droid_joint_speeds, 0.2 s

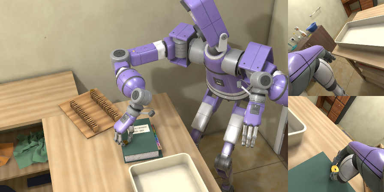R joints 120 44 -89 104 50 -85 86, 600 -182 65, 0 1 -100, 91 -41 0, 16, tips 15 31 124, 24 61 125, 6 63 126, -10 43 56. L joints 91 77 -26 137 74 -103 62, 421 299 204, 0 0 -100, -97 -25 0, 96, tips 15 12 123, 21 -106 124, 4 -106 125, -13 -107 122. Torso joints 317. Base. Camera 1642 659 1378, -64 -45 -62, -55 83 -4

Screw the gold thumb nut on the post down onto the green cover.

[-0.01, -0.57, 0.03, -0.52, 0.13, -1.09, 1.44, 0.99, 0.000, 0.000, 0.000, 0.000, 0.000, 0.000, 0.000, 0.000, 0.000, 0.000, 0.000, 0.000, 0.00, 0.00, 0.00, 0.01, 0.00, -0.01, 0.01, 0.00, 0.000, 0.000, 0.000, 0.000, 0.000, 0.000, 0.000, 0.000, 0.000, 0.000, 0.000, 0.000, 0.000, 0.000, 0.000, 0.00]
